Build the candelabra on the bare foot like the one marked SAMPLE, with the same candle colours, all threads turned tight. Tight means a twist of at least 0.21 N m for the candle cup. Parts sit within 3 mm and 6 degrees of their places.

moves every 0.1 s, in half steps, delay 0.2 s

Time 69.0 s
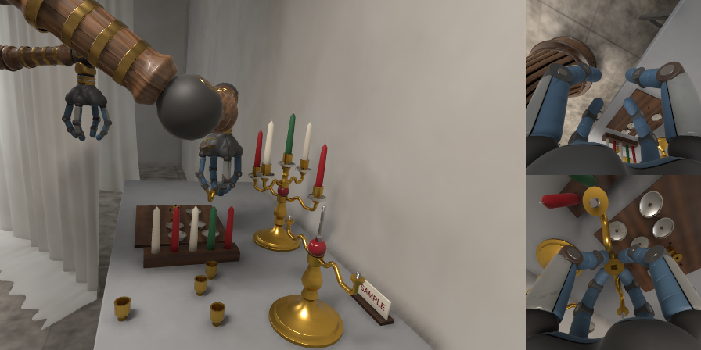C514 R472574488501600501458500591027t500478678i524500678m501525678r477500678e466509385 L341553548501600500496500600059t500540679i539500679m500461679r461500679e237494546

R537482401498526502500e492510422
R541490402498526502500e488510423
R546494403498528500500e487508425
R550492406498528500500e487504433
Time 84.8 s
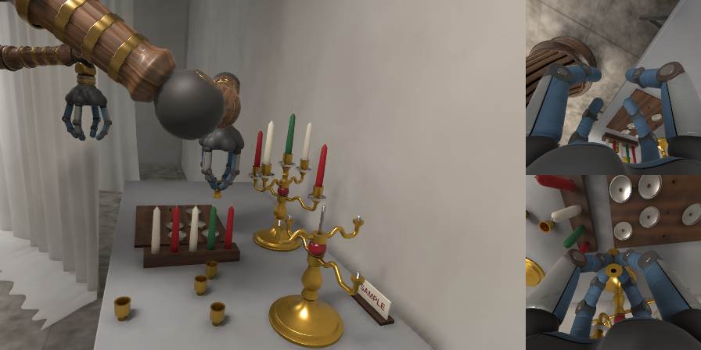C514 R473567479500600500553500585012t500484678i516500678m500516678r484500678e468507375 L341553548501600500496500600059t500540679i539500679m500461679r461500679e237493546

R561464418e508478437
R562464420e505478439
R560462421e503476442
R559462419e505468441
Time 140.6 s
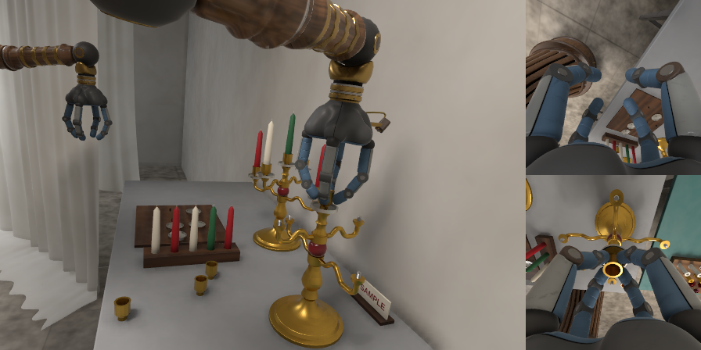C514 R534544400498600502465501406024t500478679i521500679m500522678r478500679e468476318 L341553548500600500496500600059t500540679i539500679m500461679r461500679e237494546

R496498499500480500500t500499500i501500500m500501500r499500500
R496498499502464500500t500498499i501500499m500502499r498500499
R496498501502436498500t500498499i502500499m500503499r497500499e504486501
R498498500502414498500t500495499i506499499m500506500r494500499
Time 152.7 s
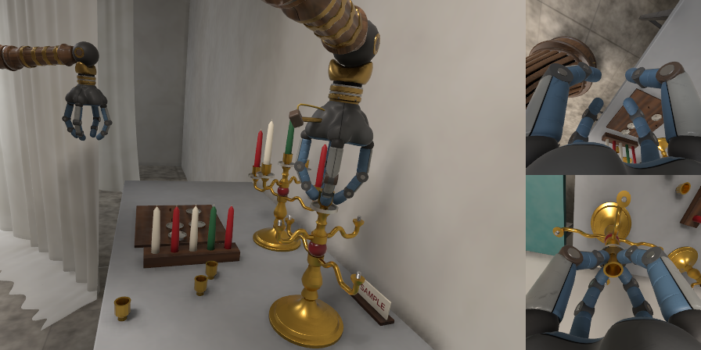C514 R534544400498600502529498596024t500478679i522499679m501521679r479501679e470463317 L341553548500600500496500600059t500540679i539500679m500461679r461500679e237494546

R496496499498592502500e501510506
R496496499498592502500
R496496499498592502500e501508506
R496496499498592502500
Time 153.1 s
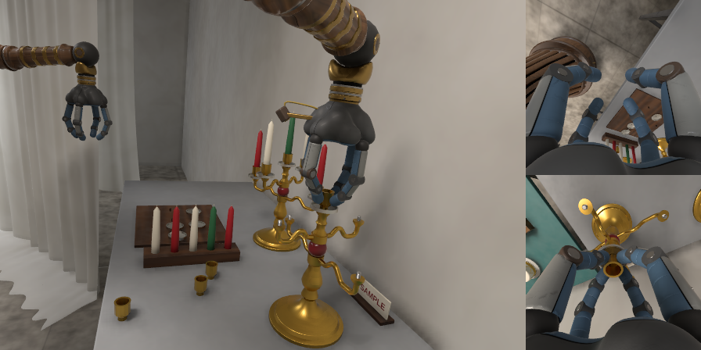C514 R534545400498600502584500554024t500478679i522499679m502521679r479501679e470465317 L341553548500600500496500600059t500540679i539500679m500461679r461500679e237494546

R496496499498592502500i478503488m496477487r523496487e501510506
R496496499498594502500
R496496501498594502500i478506487m493477487r522494487e502512508
R496496501498592502500
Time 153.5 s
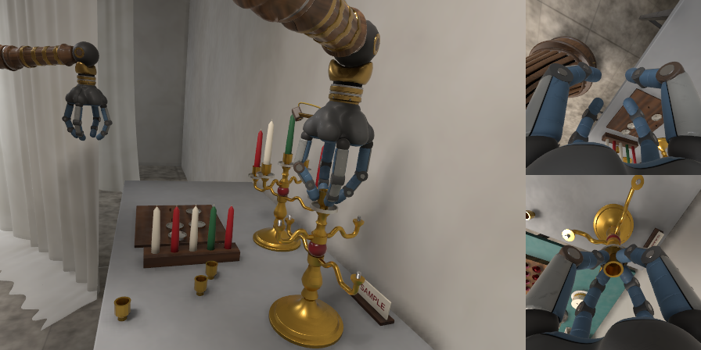C514 R534545400498600502599502486024t500477679i522497679m504521679r479503679e470467317 L341553547500600500496500600059t500540679i539500679m500461679r461500679e237494546

R494496499498592502500i478508487m489478487r523489487e502512508
R494496499498592500500i479508488r523486487
R494496499500562500500m487478488r523485487
R496496499500524500500i479510488
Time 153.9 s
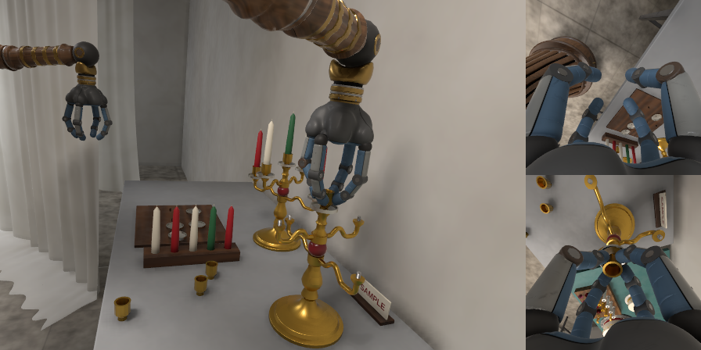C514 R534545400498600502566503425023t500477679i521497678m507520678r479507679e469470317 L341553547500600500496500600059t500540679i539500679m500461679r461500679e237493546

Ri479513488m487478487r523486486
hold
Rt501513493i482511490m489481489r520487488
Rt500505497i492504496m496492496r509496496
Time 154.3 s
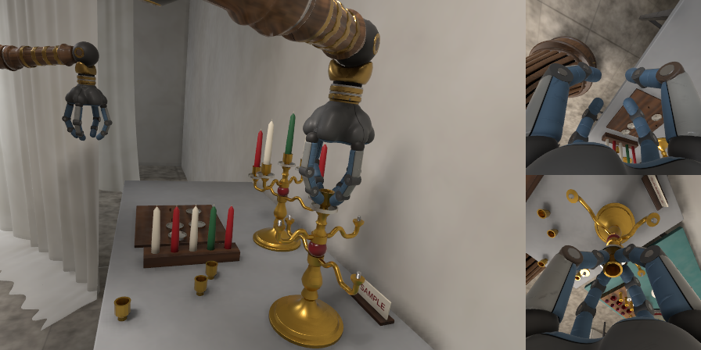C514 R534544400498600502544502410023t500477679i521495678m506520679r479505679e469472318 L341553548500600500496500600059t500540679i539500679m500461679r461500679e237493546

R496494499t500499500i500499500m500501500r499500500
Rt500499500i501500500
R496492501t500499500i501501500m499502500r498499500
R496480501t500498500i502501500m499502500r498499500
R494464501t500496499i504501499m499504499r495499499e507478503
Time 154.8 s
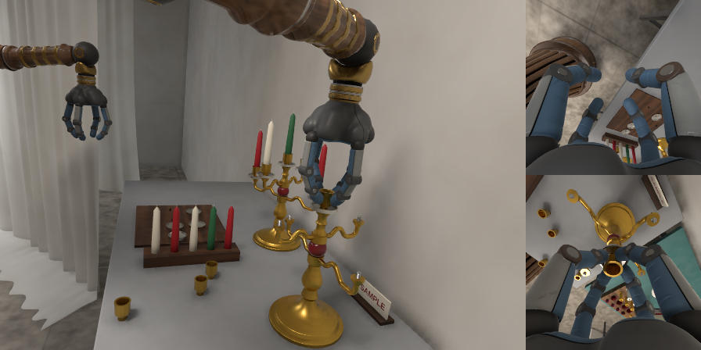C514 R534544400498600502543502410027t500475679i523494679m506522679r477506679e469472317 L341553547500600500496500600059t500540679i539500679m500461679r461500679e237493546

R479458505500496500500t500491499i511503499m496512499r489497499e503474495
R458460512500492500500t500486500i516504500m495518499r485496500e501482494
R434480523500488500500t500485500i516504500m496518500r483497500e496498493
R416502538500486500500i511502501m498511501e498508498
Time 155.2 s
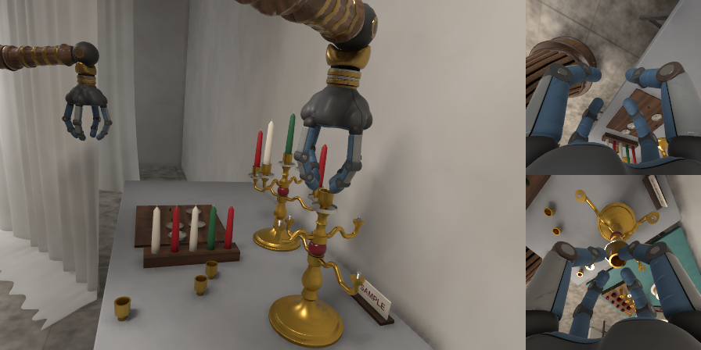C514 R531537401499600502545502411042t500468678i530497678m503530678r470503678e469468316 L341553548500600500496500600059t500540679i539500679m500461679r461500679e237493546

R415522550500486500500t500496500r494499500e503520512
R421534557500486500500e507526523
R427544560500486502500e509532531
R431546559500486502500i500501500e510534537
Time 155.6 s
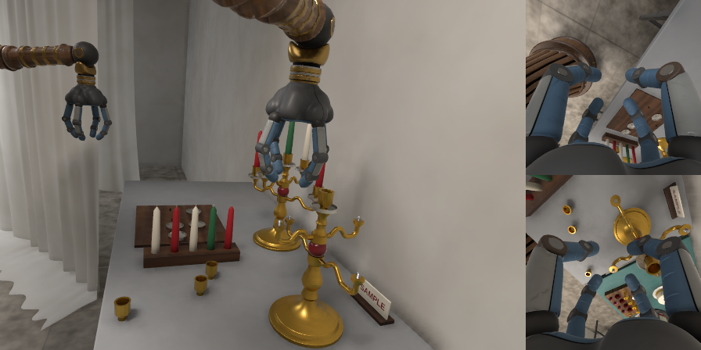C514 R514539410499600501554502416068t500456679i543499679m501544679r457501679e468469315 L341553547500600500496500600059t500540679i539500679m500461679r461500679e237494546

R434548560500486500500e514530544
R437548564500488500500e516530550
R437546566500488500500e514534554
R437544566500488500500e513534557
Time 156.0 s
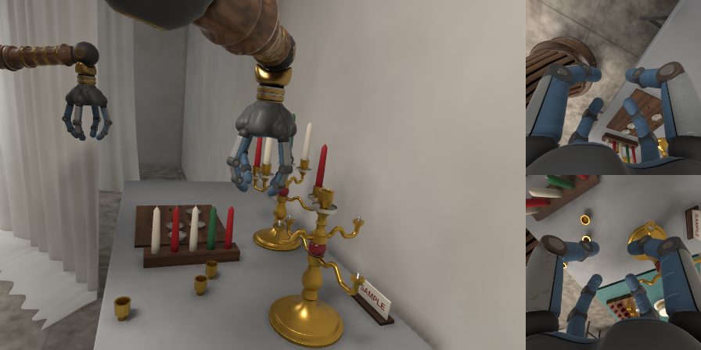C514 R499550424499600501563501422068t500456679i544500679m501544679r457501679e470476322 L341553548500600500496500600059t500540679i539500679m500461679r461500679e237494546

R435540566500488500500e513530558
R431538567502488500500e512528561
R429532567502488500500e510528563
R427528566500488500500e509526568
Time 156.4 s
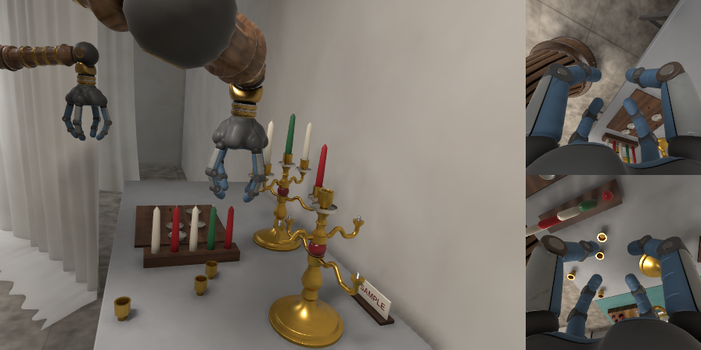C514 R485560439499600500570501428068t500456679i544500679m501544679r457501679e473482334 L341553548500600500496500600059t500540679i539500679m500461679r461500679e237494546

R426526564500488500500e508524570
R424526563502488500500e504526571
R426530562502488500500e500528572
R430534563502488500500e499526574
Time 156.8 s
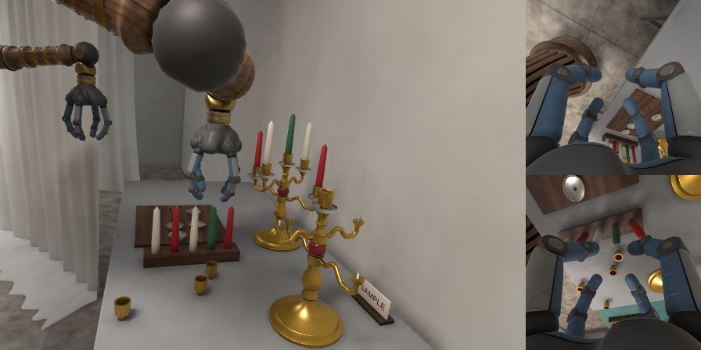C514 R469566455499600500576500435068t500456679i544500679m501544679r457501679e476488349 L341553548500600500496500600059t500540679i539500679m500461679r461500679e237493546

R438548559502486500500
R447562553500488500500
R453574546500488500500e483538561
R460580540502488500500e481536553
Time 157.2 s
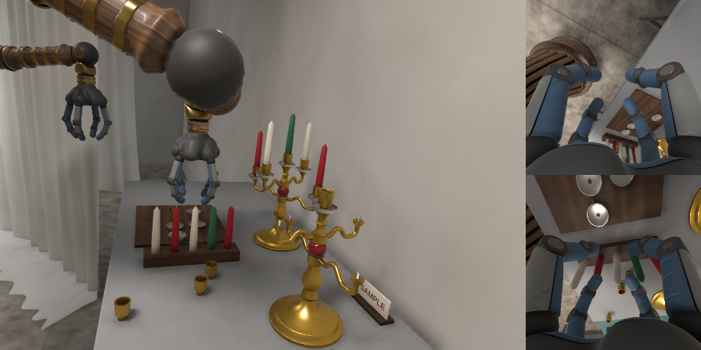C514 R455576469500600500582500443068t500456679i544500679m501544679r457501679e475494365 L341553548500600500496500600059t500540679i539500679m500461679r461500679e237494546

R465584535502486500500e478538546
R470584529502486500500e475536543
R480572519502490500500e478530530
R490552509504494499500e485522516
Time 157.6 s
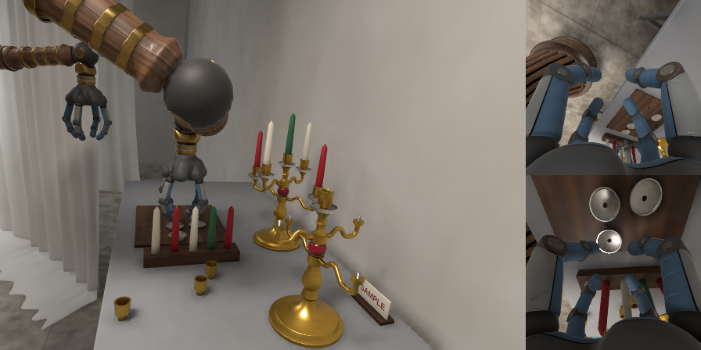C514 R446595478499600499587500451068t500456679i544500679m501544679r457501679e471503378 L341553548500600500496500600059t500540679i539500679m500461679r461500679e237494546

R496528499
R499508496
hold
R502498498500500500500
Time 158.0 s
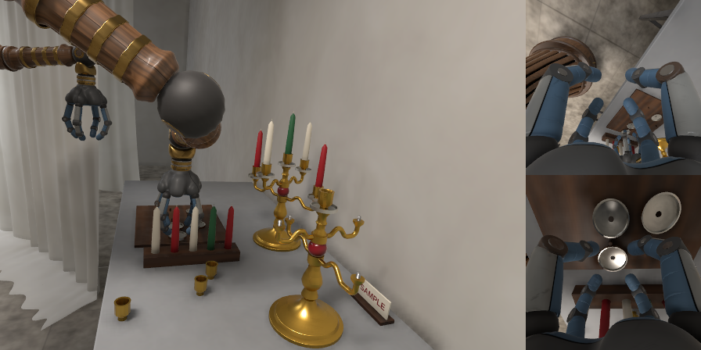C514 R444605480500600500589500455068t500456679i544500679m501544679r457501679e468508382 L341553548501600500496500600059t500540679i539500679m500461679r461500679e237494546

hold
hold
hold
hold
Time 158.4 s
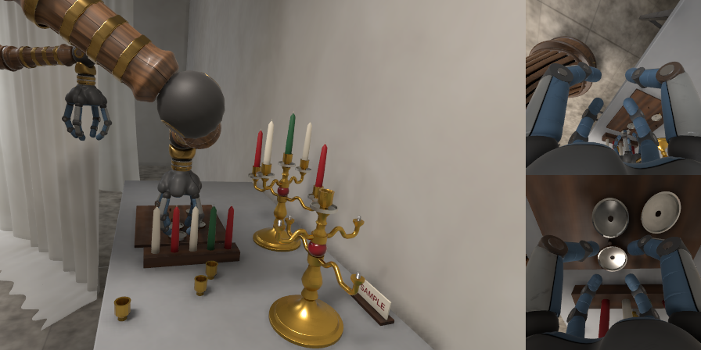C514 R444605481500600500589500455068t500456679i544500679m501544679r457501679e468508382 L341553548501600500496500600059t500540679i539500679m500461679r461500679e237494546

R501498496
hold
R501500496
hold
hold
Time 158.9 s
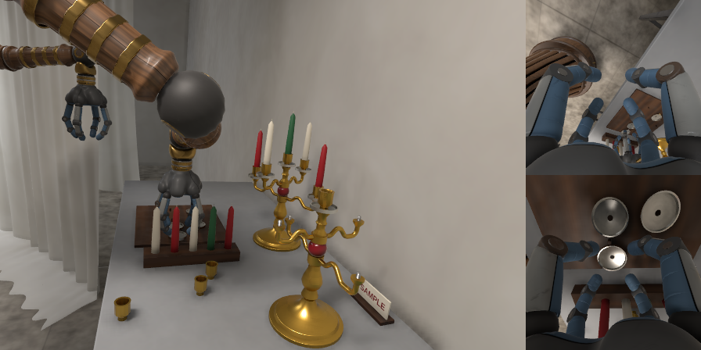C514 R444605480500600500589500455068t500456679i544500679m501544679r457501679e468508382 L341553548501600500496500600059t500540679i539500679m500461679r461500679e237494546

R497510497
R496522493
R497528495
R501524496
R499514496
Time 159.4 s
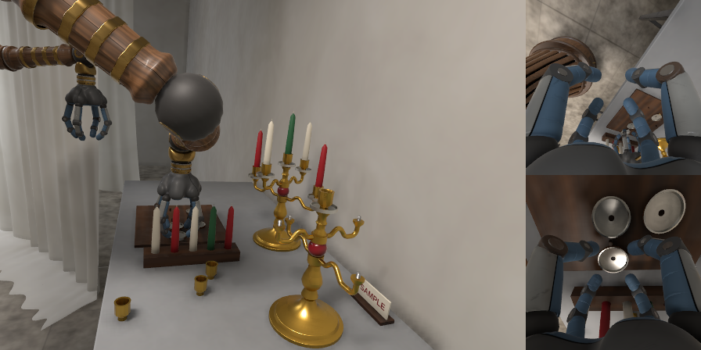C514 R443607480500600500589500455068t500456679i544500679m501544679r457501679e467509382 L341553548501600500496500600059t500540679i539500679m500461679r461500679e237494546

hold
hold
R500500498t500504500i495500500m499495500r504499500
hold
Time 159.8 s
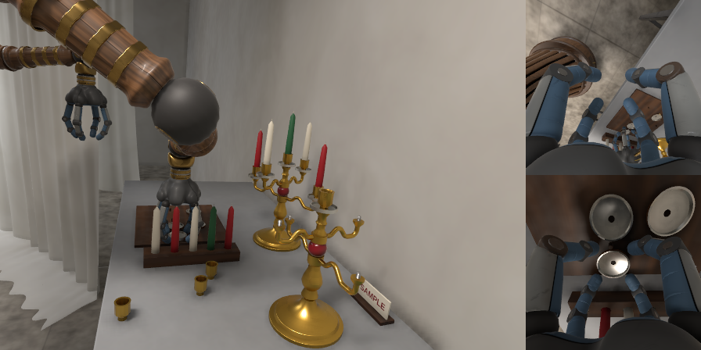C514 R444611479500600500589500455068t500456679i544500679m501544679r457501679e466511382 L341553548501600500496500600059t500540679i539500679m500461679r461500679e237494546

R500500498500498500500t500504500i495500500m500494500r504500500
Rt500504500i495500500m500495500r504500500
Rt500504500i495500500m500495500r504500500
Rt500504500i495500500m500495500r504500500
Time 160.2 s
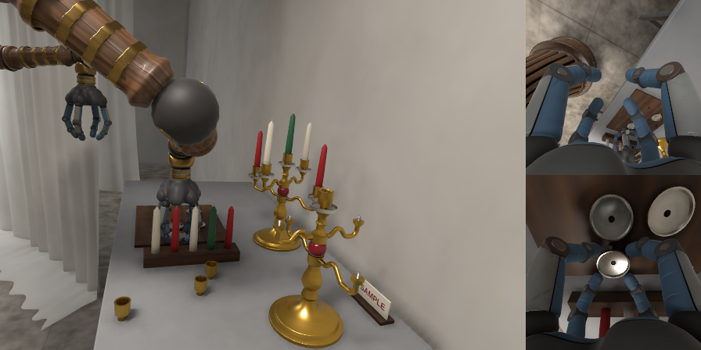C514 R444611479500600500589500455060t500460679i539500679m500540679r460500679e466511382 L341553548501600500496500600059t500540679i539500679m500461679r461500679e237494546

Rt500504500i495500500m500495500r504500500
Rt500499500i499500500m500499500r501500500
Rt500504498i493500497m500493497r506500497
R500496498t500509496i487500494m500486494r513500495
R501478496t500513495i482500492m500482492r518500493e508488500
R506454492r517500493e515476494
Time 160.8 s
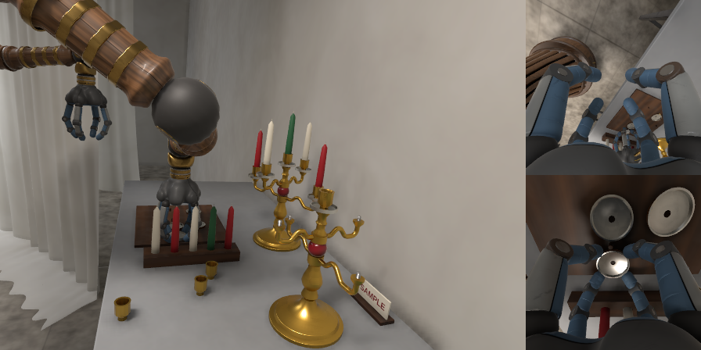C514 R444611480500600500590500456052t500464679i535500679m500535679r464500679e466511382 L341553548501600500496500600059t500540679i539500679m500461679r461500679e237494546

R517428486t500511495e523466482
R528410477e528456471
R534404468e531452464
R539404464e528452461
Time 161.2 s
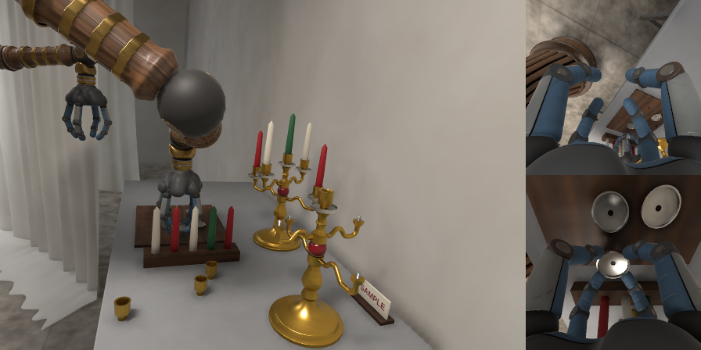C514 R445601478500600500590500455049t500466678i534500678m500534679r465500678e469506379 L341553548501600500496500600059t500540679i539500679m500461679r461500679e237493546

R542408458e525452455
R544412449e522448446
R546426434e518452434
R548440423e511458424
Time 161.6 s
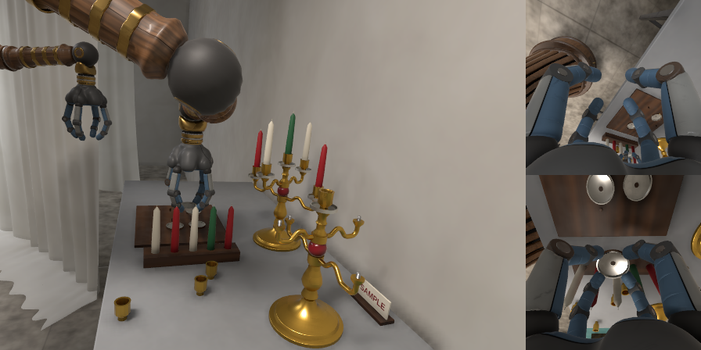C514 R453581471500600501590500456049t500466678i534500678m500534679r465500678e475495369 L341553548501600500496500600059t500540679i539500679m500461679r461500679e237494546

R553452418e502466420
R558462415e495468417
R562472414e491468416
R562480414500502500500e487468417
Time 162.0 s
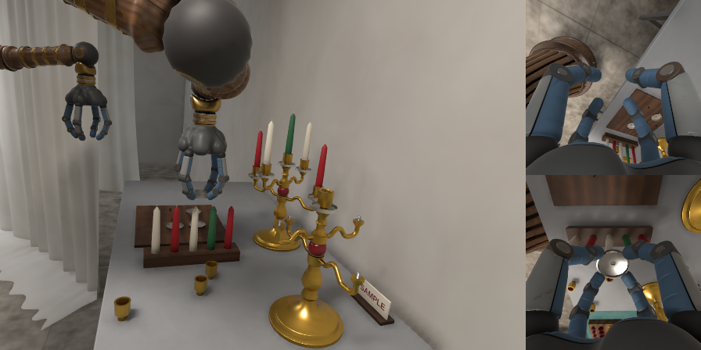C514 R464567455500600500590500456049t500466678i534500678m500534679r465500678e477486351 L341553548501600500496500600059t500540679i539500679m500461679r461500679e237494546

R562484412e482472420
R561488410e479474425
R561486410
R560484412498500500500
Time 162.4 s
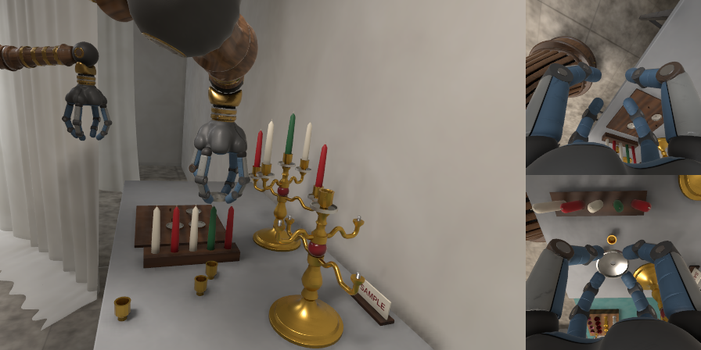C514 R478562436500600501589500455049t500466678i534500678m500534679r465500678e473479331 L341553548501600500496500600059t500540679i539500679m500461679r461500679e237493546

R563478416e477474444
R566472419e480466449
R565464424e481464455
R563458426e483464461
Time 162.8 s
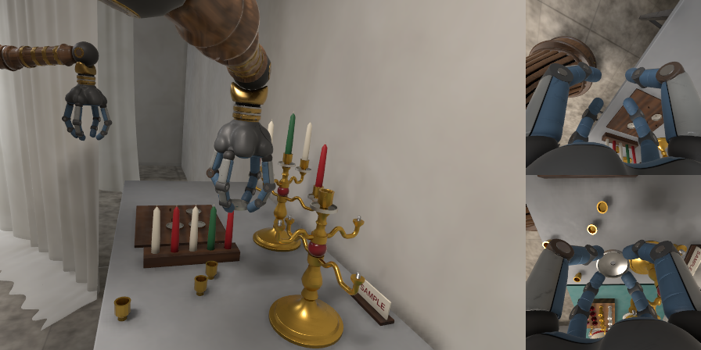C514 R492558416500600500589500455049t500466678i534500678m500534679r465500678e467473315 L341553548501600500496500600059t500540679i539500679m500461679r461500679e237494546

R557460425e481468463
R549470427e480476466
R535490445e484490477
R519510465e491502490
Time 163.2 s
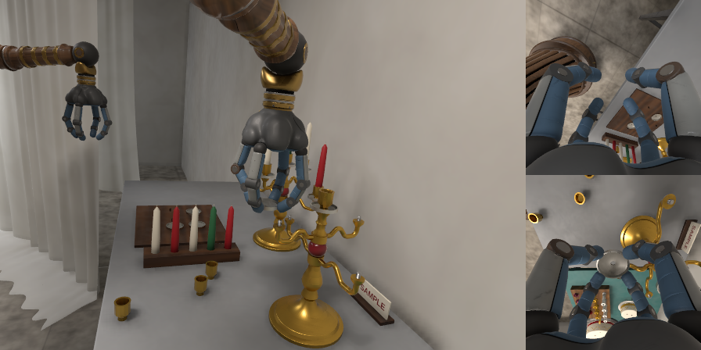C514 R506550399500600500589501455049t500466678i534500678m500534679r465500678e462466305 L341553548500600500496500600059t500540679i539500679m500461679r461500679e237494546

R507512486
R502504498
hold
hold
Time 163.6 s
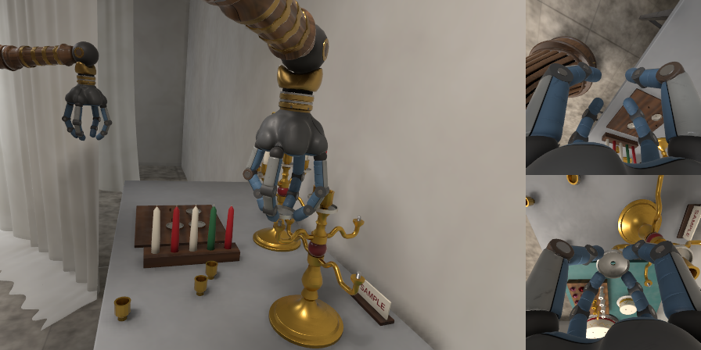C514 R512551390500600500589501455049t500466678i534500678m500534679r465500678e459465301 L341553547500600500496500600059t500540679i539500679m500461679r461500679e237494546

R496496499
hold
hold
R496496501
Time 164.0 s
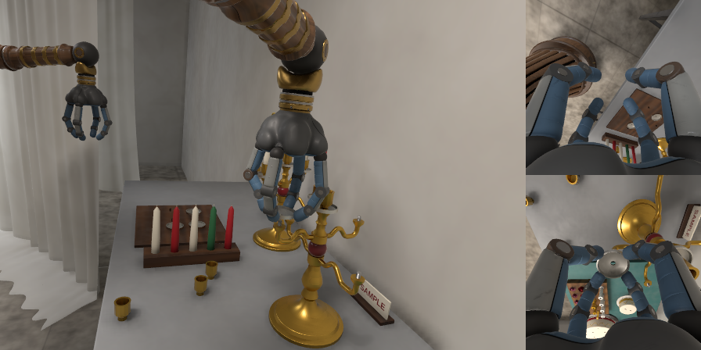C514 R511551390500600500589500455049t500466678i534500678m500534679r465500678e459465301 L341553548500600500496500600059t500540679i539500679m500461679r461500679e237493546

hold
hold
hold
R498506502500500498500
R499514506
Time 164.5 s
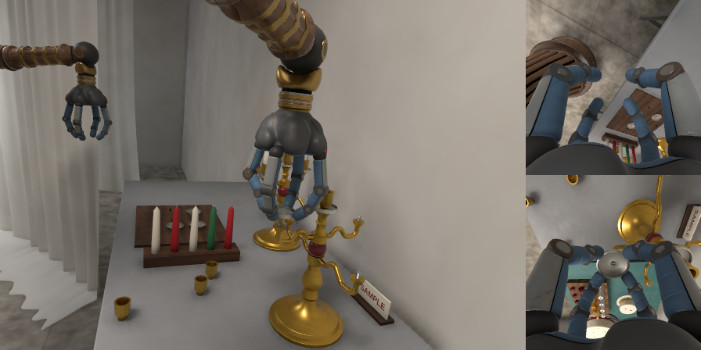C514 R511550391500600500589500455049t500466678i534500678m500534679r465500678e459465301 L341553548500600500496500600059t500540679i539500679m500461679r461500679e237493546

R499516504502500498500
R498516500
R496516499
R496512499
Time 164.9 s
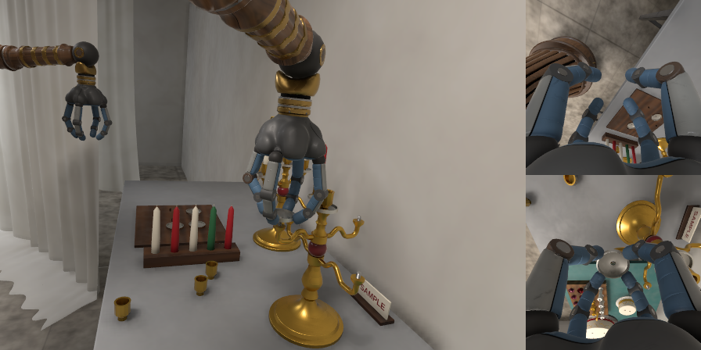C514 R512553392501600500589499455049t500466678i534500678m500534679r465500678e459467302 L341553548500600500496500600059t500540679i539500679m500461679r461500679e237493546

R498506500
hold
hold
R498498498t500508497i487499495m500487495r513500495
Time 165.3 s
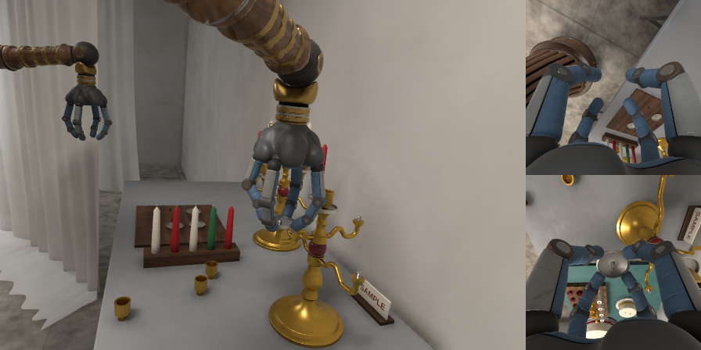C514 R511556392501600500589499455049t500466678i534500678m500534679r465500678e459469302 L341553547500600500496500600059t500540679i539500679m500461679r461500679e237493546

Rt500503499i496500498m500495498r504500498
R498496498t500499500i501500500m500501500r499500500
R498494500t500499500i501500500m500501500r499500500
R498480500t500498500i501500500m500502500r499500500
R496464501t500498500i502500500m500502500r498500500e506476501
R488462511498490500500t500494500i507500500m500506500r494500500
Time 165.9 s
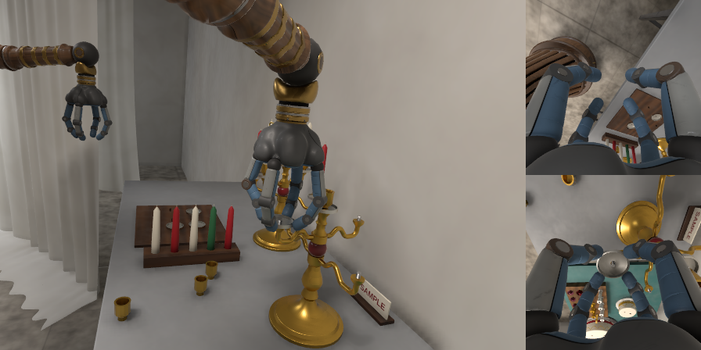C514 R511555392501600500589499455052t500464679i535500679m500536679r464500679e459468302 L341553548500600500496500600059t500540679i539500679m500461679r461500679e237494546

R479470525498480500500i507500500m500507500r494500500
R471482542500472500500t500496500i506500500r495500500
R459498553500468500500t500498500
R451518554500466500500e522508532
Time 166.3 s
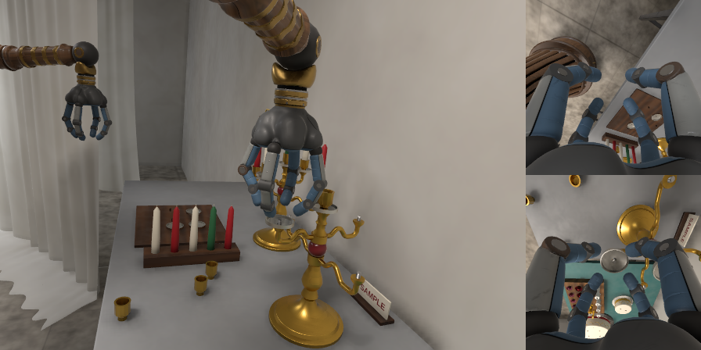C514 R509549394501600500592499462063t500459679i541500679m500541679r459500679e461464303 L341553547500600500496500600059t500540679i539500679m500461679r461500679e237494546

R447536547500466502500e517516529
R445552537500466502500e512524524
R447564527500466500500
R445574521500466500500
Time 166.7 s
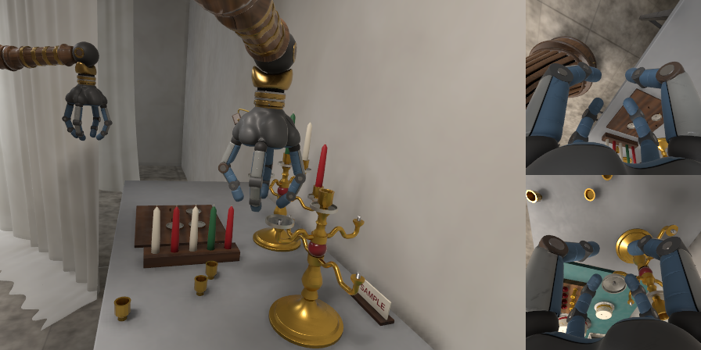C514 R500552406501600500599499487067t500457679i544500679m500544679r457500679e465465309 L341553548500600500496500600059t500540679i539500679m500461679r461500679e237493546

R447576518502466500500
R448578516502466502500e500538516
R449578512500468502500e503532520
R451578509500468500500e503532524
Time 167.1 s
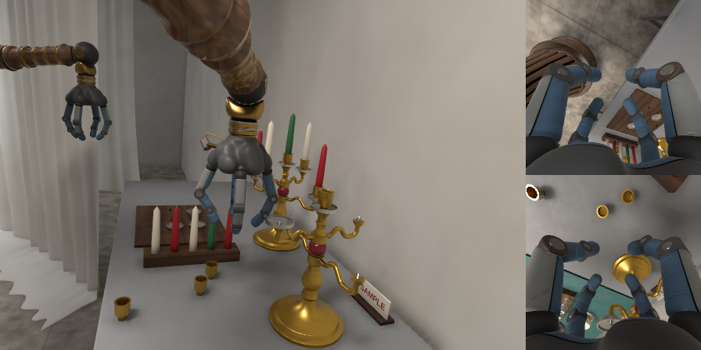C514 R488568412501600500599499514067t500457679i544500679m500544679r457500679e465474312 L341553548500600500496500600059t500540679i539500679m500461679r461500679e237494546

R455578508500466500500
R461576507500466500500
R466570506500470500500
R478556503500478500500
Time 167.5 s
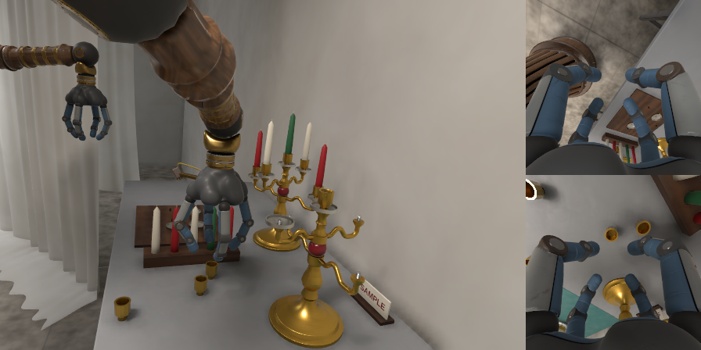C514 R478587414500600500592500539067t500457679i544500679m500544679r457500679e465481317 L341553548500600500496500600059t500540679i539500679m500461679r461500679e237494546

R488540501500488500500
R496518499
R498504500
R500498500502500500500
